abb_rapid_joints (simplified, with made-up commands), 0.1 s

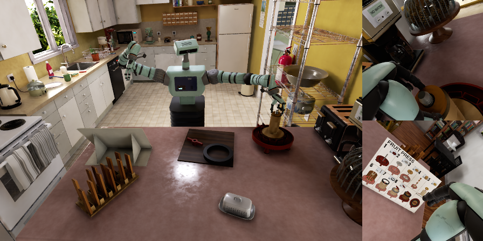R joints 131 100 -81 112 -125 122 -168, 366 -349 421, 0 0 -100, 96 -29 0, 81, tips 13 -10 103, 18 89 104, 3 90 105. L joints 69 79 -43 57 90 -85 76, 571 596 239, 20 -15 -97, -61 -80 0, 29, tips 13 -12 104, 13 -68 105, 5 -38 53. Torso joints 280. Base. Camera 1778 148 879, -86 -10 -50, -9 99 -5
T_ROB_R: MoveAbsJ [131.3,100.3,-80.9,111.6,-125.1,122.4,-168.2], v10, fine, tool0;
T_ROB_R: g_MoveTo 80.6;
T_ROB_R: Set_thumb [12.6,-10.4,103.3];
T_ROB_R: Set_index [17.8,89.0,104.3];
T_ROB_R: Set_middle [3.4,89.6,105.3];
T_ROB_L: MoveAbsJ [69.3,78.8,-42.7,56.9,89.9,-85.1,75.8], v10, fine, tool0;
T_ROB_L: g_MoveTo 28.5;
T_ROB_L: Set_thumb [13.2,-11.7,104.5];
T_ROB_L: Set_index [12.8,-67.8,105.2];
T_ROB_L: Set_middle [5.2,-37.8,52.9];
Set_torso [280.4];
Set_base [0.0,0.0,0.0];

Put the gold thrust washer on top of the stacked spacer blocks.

T_ROB_R: MoveAbsJ [131.3,100.3,-81.0,111.5,-125.1,122.4,-168.2], v10, fine, tool0;
T_ROB_L: MoveAbsJ [68.7,78.7,-42.7,57.1,89.8,-84.6,75.8], v40, fine, tool0;
T_ROB_L: g_MoveTo 13.4;
T_ROB_L: Set_thumb [14.4,-26.6,102.4];
T_ROB_L: Set_index [14.0,-54.2,103.4];
Set_base [0.1,0.1,0.0];
